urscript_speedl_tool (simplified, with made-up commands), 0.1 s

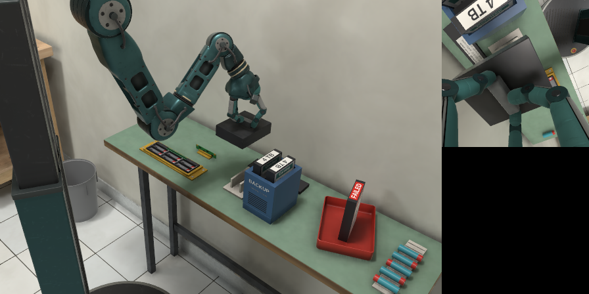R 77 688 1158, 0 100 0, -98 0 22, 38, tips 0 -38 152, -2 -1 138, -36 21 152. Base. Camera 927, 1 56 83, 100 -3 0

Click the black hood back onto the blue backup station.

speedl(in_tool([0.151, -0.176, -0.046, 0.00, 0.00, 0.00]), a=5)
rq_move(215)
set_thumb([0.000, 0.000, 0.000])
set_index([0.000, 0.000, 0.000])
set_middle([0.000, 0.010, 0.000])
set_base([0.000, 0.000, 0.00])
